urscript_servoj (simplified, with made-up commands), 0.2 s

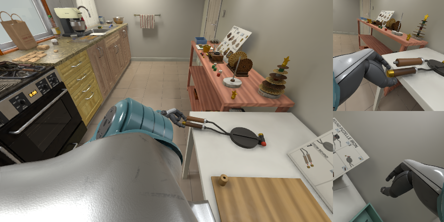R joints 51 24 -8 111 30 -80 8, 624 -241 290, 49 11 -87, 84 19 50, 12, tips 15 28 124, 15 67 126, 6 44 74. L joints -32 22 55 97 92 -36 10, 286 604 26, 73 -35 -58, -46 -89 -3, 20, tips 15 -23 124, 15 -71 125, 7 -44 72. Torso joints 276. Base. Head 80 39. Camera 96 84 543, 14 77 -62, 98 -18 0
right: servoj([0.8867, 0.4226, -0.1351, 1.9385, 0.5273, -1.3889, 0.1457])
right: rq_move(223)
right: set_thumb([0.015, 0.028, 0.124])
right: set_index([0.015, 0.067, 0.126])
right: set_middle([0.006, 0.044, 0.074])
left: servoj([-0.5660, 0.3793, 0.9642, 1.7002, 1.6004, -0.6314, 0.1780])
left: rq_move(202)
left: set_thumb([0.015, -0.023, 0.124])
left: set_index([0.015, -0.071, 0.125])
left: set_middle([0.007, -0.044, 0.072])
set_torso([0.276])
set_base([0.000, 0.000, 0.0000])
set_head([1.3900, 0.6744])

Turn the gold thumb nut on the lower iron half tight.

right: servoj([0.8875, 0.4221, -0.1360, 1.9374, 0.5264, -1.3890, 0.1457])
right: rq_move(222)
right: set_thumb([0.015, 0.028, 0.125])
right: set_index([0.016, 0.067, 0.126])
left: servoj([-0.6560, 0.6197, 0.9344, 1.5842, 1.6194, -0.8567, 0.6312])
left: set_thumb([0.015, -0.022, 0.124])
left: set_index([0.015, -0.070, 0.125])
left: set_middle([0.007, -0.044, 0.074])
set_base([0.000, 0.000, -0.0003])
set_head([1.3887, 0.6750])
